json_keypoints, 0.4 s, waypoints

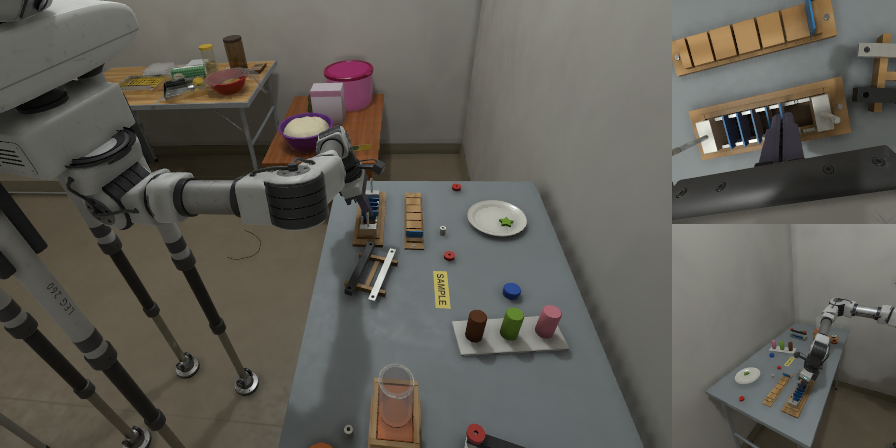R 601 379 51, 33 6 -94, 21 -98 1, 1. Base. Camera 859 -423 736, -31 69 -65, 94 34 -9
{"arm": {"points": [561.9, 371.7, 164.4, 598.9, 389.7, 51.2, 603.4, 369.0, 51.3]}, "base": [0.0, 0.0, 0.000]}

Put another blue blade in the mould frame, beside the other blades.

{"arm": {"points": [562.0, 371.9, 154.4, 599.0, 389.3, 41.2, 603.3, 369.4, 41.3]}, "base": [0.3, 0.5, 0.000]}
